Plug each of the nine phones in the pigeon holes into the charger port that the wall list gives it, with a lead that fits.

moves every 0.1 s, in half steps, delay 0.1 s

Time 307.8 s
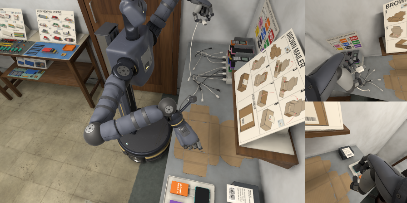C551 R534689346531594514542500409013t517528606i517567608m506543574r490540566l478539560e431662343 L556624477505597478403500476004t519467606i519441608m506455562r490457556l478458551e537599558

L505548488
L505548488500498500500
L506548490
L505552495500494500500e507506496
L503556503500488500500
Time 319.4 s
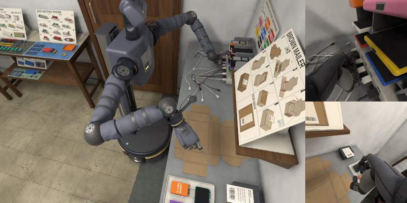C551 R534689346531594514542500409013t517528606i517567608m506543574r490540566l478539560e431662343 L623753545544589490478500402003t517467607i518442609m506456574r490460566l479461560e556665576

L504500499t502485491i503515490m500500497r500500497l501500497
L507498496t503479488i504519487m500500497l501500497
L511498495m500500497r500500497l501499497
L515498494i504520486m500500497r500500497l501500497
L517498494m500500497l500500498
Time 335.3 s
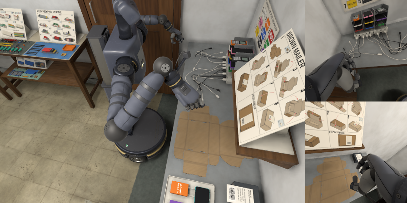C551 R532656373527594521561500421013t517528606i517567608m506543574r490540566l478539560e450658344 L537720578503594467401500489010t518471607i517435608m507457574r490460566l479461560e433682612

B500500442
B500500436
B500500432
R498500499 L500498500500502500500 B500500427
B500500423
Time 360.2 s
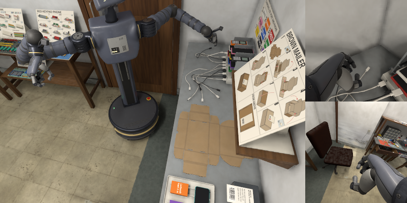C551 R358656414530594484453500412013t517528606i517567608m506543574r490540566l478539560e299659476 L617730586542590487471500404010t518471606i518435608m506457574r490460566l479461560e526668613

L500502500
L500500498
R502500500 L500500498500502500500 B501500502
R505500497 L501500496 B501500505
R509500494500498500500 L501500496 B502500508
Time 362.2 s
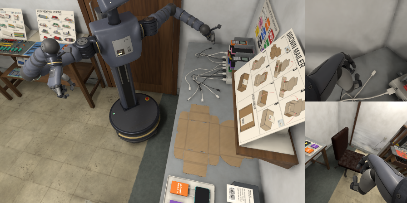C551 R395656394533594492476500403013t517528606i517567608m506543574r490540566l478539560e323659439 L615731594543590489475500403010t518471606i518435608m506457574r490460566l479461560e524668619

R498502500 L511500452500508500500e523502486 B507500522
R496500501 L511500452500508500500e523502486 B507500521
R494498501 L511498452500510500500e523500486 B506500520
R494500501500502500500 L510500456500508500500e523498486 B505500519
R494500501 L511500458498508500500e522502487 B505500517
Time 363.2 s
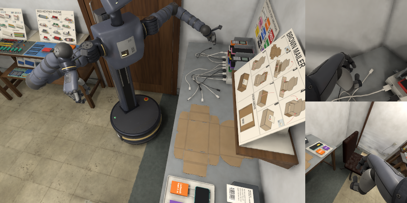C551 R415656386534594496488500401013t517528606i517567608m506543574r490540566l478539560e337659423 L616731590542590488473500404010t518471606i518435608m506457574r490460566l479461560e528667620

R490500502 L506498480500504500500
R490500500500502500500 L506500482 B501500502
R488500501 L506500482500502500500
L505500485500502500500 B500500502
R500500502 L503500487500502500500 B500500505
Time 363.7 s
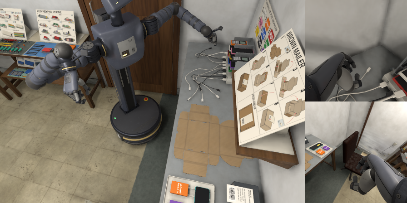C551 R415656386534594496487500401013t517528606i517567608m506543574r490540566l478539560e337659423 L617731587542590487472500404010t518471606i518435608m506457574r490460566l479461560e531667619

R506500501 L502500491500502500500 B500500508
R510500500 L504500489500502500500 B500500509
R510500498500498500500 L506500482500504500500 B500500511
R508500498 L507500478 B500500513
R508500498500498500500 L508500473500504500500e514502490 B500500514
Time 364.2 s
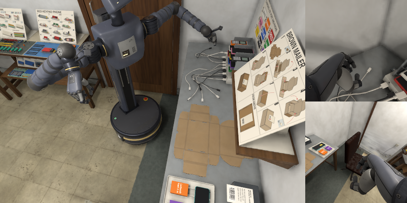C551 R420656386534594497491500400013t517528606i517567608m506543574r490540566l478539560e341659420 L617731588542590488472500404010t518471606i518435608m506457574r490460566l479461560e531666620

R508500500 L511498469500506500500e518502488 B500500515
R508500500 L512498464500506500500e521502485 B500500517
R508500500500498500500 L512500462500506500500 B500500519
R508500500 L513500458500506500500 B500500520
R506500501 L514500456500506500500 B500500521
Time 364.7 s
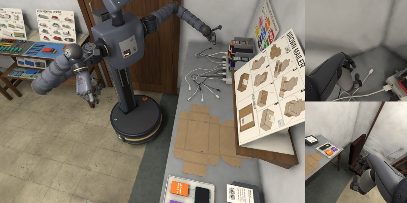C551 R431656385534594499498500400013t517528606i517567608m506543574r490540566l478539560e350659413 L616730591542590488474500404010t518471606i518435608m506457574r490460566l479461560e530666623

R506500501 L515500451500508500500 B500500522
R504500501500498500500 L517500449500508500500 B500500523
R504500501 L518500446500508500500 B500500524
L520500444500508500500 B500500524
R502500500 L519500440498510500500 B500500524
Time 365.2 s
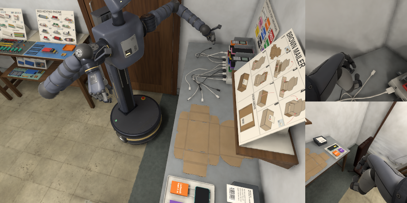C551 R445656386534594503508500400013t517528606i517567608m506543574r490540566l478539560e362660406 L615731593543590489475500403010t518471606i518435608m506457574r490460566l479461560e531664625

L518500438498510500500 B500500524
L521498440500510500500 B500500525
L521498440500510500500 B500500524
L521500440500510500500 B500500524
L521500440500510500500 B500500523
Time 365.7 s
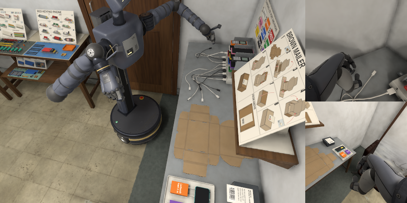C551 R458656388533594506517500401013t517528606i517567608m506543574r490540566l478539560e374660400 L615730594542590489475500403010t518471606i518435608m506457574r490460566l479461560e532663626

R498500500 L519500440500508500500 B500500522
R496500499 L519500440500508500500 B500500521
L517498442500510500500e534492469 B500500521
R496500499 L516498447500510500500e530492472 B500500520
R496500499 L517500451500508498500e528494473 B500500518
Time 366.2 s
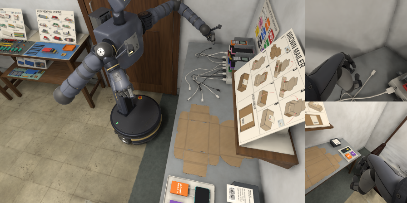C551 R469656391533594509525500403013t517528606i517567608m506543574r490540566l478539560e384659396 L615731593542590489475500403010t518471606i518435608m506457574r490460566l479461560e534661626

R494500499500502500500 L517500451500508498500e526496471 B500500516
R493498497 L516500453500508500500e524494470 B500500515
R493500497 L513500458500506500500 B500500514
R493500497500502500500 L512498462500506500500 B500500512
R493500497 L512498464500506500500 B500500510
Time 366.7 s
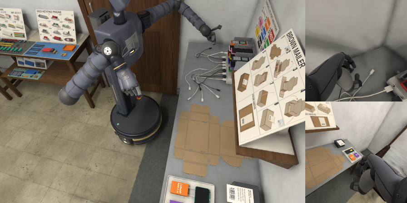C551 R476656393532594510530500405013t517528606i517567608m506543574r490540566l478539560e390659394 L616731592543590489474500403010t518471606i518435608m506457574r490460566l479461560e535660625

R491498498500502500500 L511500469500504500500 B500500508
R491500498 L508500473500504500500 B500500506
R491500498500502500500 L506500480 B500500504
R491500496 L505500485500502500500
R491500496500502500500 L503500487500502500500
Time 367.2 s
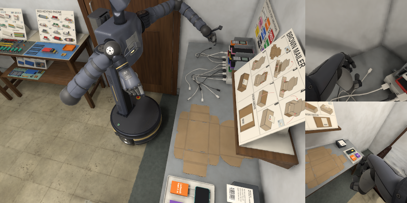C551 R478656394532594511531500405013t517528606i517567608m506543574r490540566l478539560e392659394 L617731589542590488473500404010t518471606i518435608m506457574r490460566l479461560e536660623

R491500498 L504500489
R494500499 L502500491500502500500
hold
hold
L502504501
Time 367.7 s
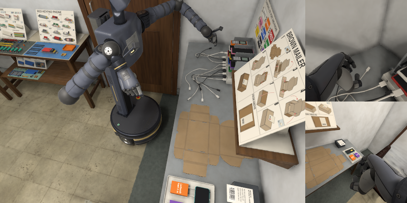C551 R476656393532594510530500405013t517528606i517567608m506543574r490540566l478539560e390658395 L617731586542590487471500404010t518471606i518435608m506457574r490460566l479461560e537660622

L513520503500494500500
L528540506500486498500
L539558507500482498500
L543564508500480498500
L537554508499482496500
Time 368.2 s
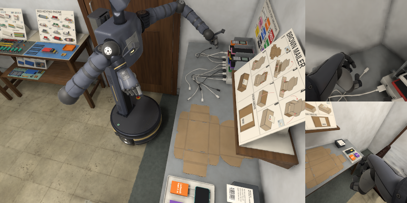C551 R476656393532594510530500405013t517528606i517567608m506543574r490540566l478539560e390658395 L623739588544589491479500402010t518471606i518435608m506457574r490460566l479461560e542663615

L526538506499486496500
L513518503
hold
hold
hold
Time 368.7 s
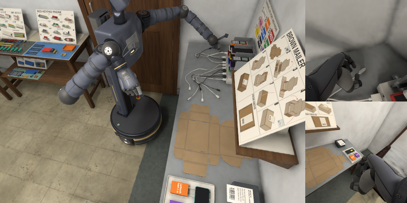C551 R476656393532594510530500405013t517528606i517567608m506543574r490540566l478539560e390658395 L629747589546589495489500401010t518471606i518435608m506457574r490460566l479461560e546668606

L500500500
hold
L509512502
L524534507502498501500
L529548508
L519550504500498500500
L509536502
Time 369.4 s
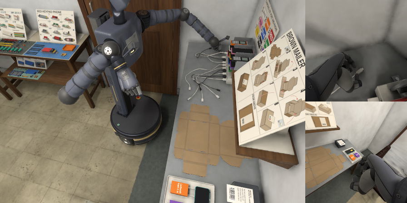C551 R476656393532594510530500405013t517528606i517567608m506543574r490540566l478539560e390658395 L633753590545589496490500400010t518471606i518435608m506457574r490460566l479461560e548672601

hold
L498508500
hold
hold
L500508500504500501500t499496501i500504501
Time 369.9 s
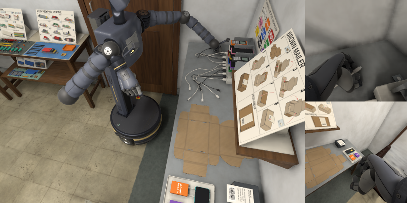C551 R476656393532594510530500405013t517528606i517567608m506543574r490540566l478539560e390658395 L634757590546589496491500400009t518470606i518436607m506457574r490460566l479461560e548675598

L500508500506500501500
Li500505500
Lt499497500i500506499
L499510504502500501500i501505500
Lt499502500i500501499
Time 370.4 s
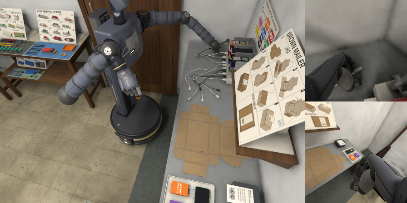C551 R476656393532594510530500405013t517528606i517567608m506543574r490540566l478539560e390658395 L634757590546589498491503400003t518467606i518441608m506457574r490460566l479461560e549675597

Lt500495497i501506496m500500498r500500499l500500499
L499508504502500500500t500487494i502512492m500500497r500500497l501500497
L499508504501500494500t501482491i503516490m500500497
L499508504500500490500m500500497r500500497l501500497
L499510504499500488500t501482491i504518489m500500497r500500497l501500497
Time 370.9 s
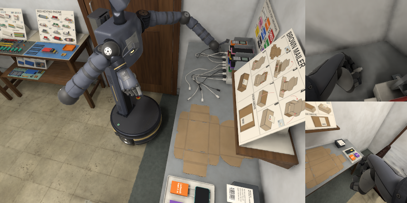C551 R476656393532594511530500405013t517528606i517567608m506543574r490540566l478539560e390658395 L634757590549587499491503400002t519466605i519442607m506457571r490460563l479461557e548675597

L499510502499500488500m500500497r500500497
L501510504500502490500m500500497r500500497l500500498
L501508504499502494500m500500497r500500497l500500498
L500496502499500502500
L500482502498498511500t502482490m500500497r500499498l500499498
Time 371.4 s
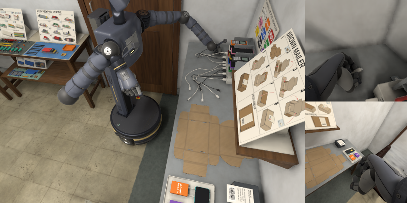C551 R476656393532594510530500405013t517528606i517567608m506543574r490540566l478539560e390658395 L634757590556583497491503401001t518466606i518443608m506457566r491460559l479461553e548676600

L500468502499500515500t502483491i504517489
L498462500497500515500t501488493i503513492m500499497r499499498
L500464500497500513500t500492496i502509495r499499498l500499499
L500472500498500511500m500499499
L500484502499500506500r500498499l500499499
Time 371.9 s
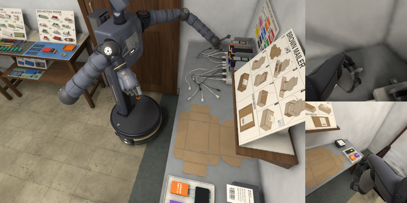C551 R476656393532594510530500405013t517528606i517567608m506543574r490540566l478539560e390658395 L634749590545589496491500400002t518466606i518443608m506456563r490459556l479459551e548671602

Lm500499500
hold
hold
L495468487502502500500
L486438477e497460515
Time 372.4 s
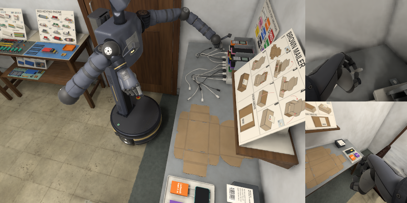C551 R476656393532594510530500405013t517528606i517567608m506543574r490540566l478539560e390658395 L634748590544590496491500400002t518465606i519443608m506455562r490458556l478459551e548670602

L477418462502506500500t501492496i501510494
L468416450504508499500t502489495i502511493
L459428432506512499500t502487493i503513491
L456446420506514499500t502485492i503515490
L465464414506514499500t502484491i502517489
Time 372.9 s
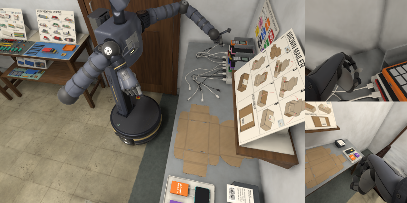C551 R476656393532594510530500405013t517528606i517567608m506543574r490540566l478539560e390658395 L625727576545589496483504402002t518465606i519443608m506455562r490457556l478459551e546659606

L480478416505512497500t503482489i504518487
L512494440503508497500t502484490i503517488
L537504467t502488494i502513492m500500499r500499499l500499500
L530506489t501492496i502509494
Lt501490495i502510493
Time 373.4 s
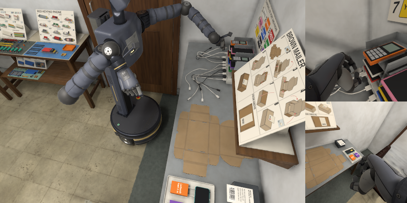C551 R476656393532594510530500405013t517528606i517567608m506543574r490540566l478539560e390658395 L627724561546589495476508403002t518466606i519443608m506455562r490457555l478458551e550658598

L500500502t501491496i501510494
Lt501492496i501509494m500500501r499500500
hold
Li502508495
hold
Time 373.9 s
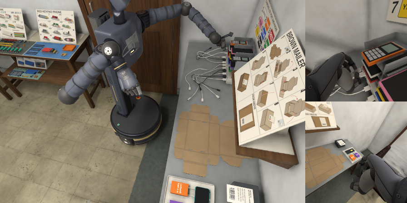C551 R476656393532594510530500405013t517528606i517567608m506543574r490540566l478539560e390658395 L627724561546589495476507403002t519466606i518443608m506455562r489457555l478458551e550658597

hold
hold
hold
hold
L508500498502500510500
L514498497504500518500
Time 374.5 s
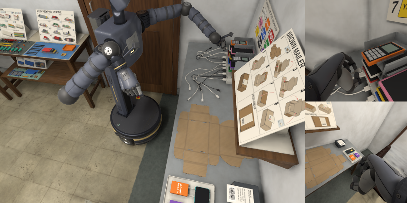C551 R476656393532594510530500405013t517528606i517567608m506543574r490540566l478539560e390658395 L627724561546589495476507403002t519466606i519443608m506455563r489457555l478458551e550658597

L513498495
L509500496501500504500
L506500499
L506500501t501490495i501510493
L508502498t502488494i502512492r500500501
